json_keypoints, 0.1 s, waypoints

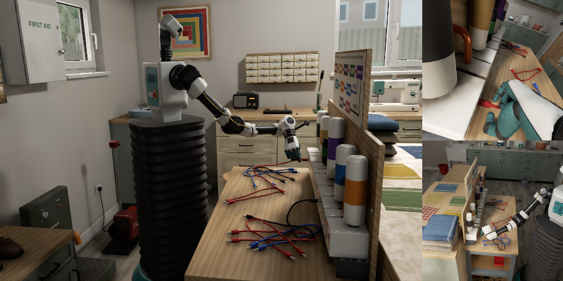R 481 -481 71, 21 -27 -94, -78 -63 1, 13, tips 17 27 107, 17 67 108, 6 43 74, -10 40 66, -21 39 59. Base. Camera -851 -1684 593, 53 82 -22, 83 -55 -4
{"arm": {"points": [455.5, -448.3, 183.6, 493.7, -470.4, 70.9, 468.2, -491.1, 71.1], "thumb": [17.3, 27.1, 106.7], "index": [17.3, 66.6, 107.8], "middle": [6.4, 43.2, 74.0], "ring": [-9.9, 39.8, 66.4], "little": [-21.0, 39.4, 59.0]}, "base": [0.0, 0.0, 0.000]}

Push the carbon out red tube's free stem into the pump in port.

{"arm": {"points": [452.8, -446.4, 207.2, 490.7, -468.4, 94.3, 465.1, -489.1, 94.5], "thumb": [17.3, 26.3, 106.4], "index": [17.3, 66.4, 107.7], "middle": [6.4, 43.2, 74.2], "little": [-20.7, 39.5, 59.1]}, "base": [-0.1, 0.0, 0.000]}
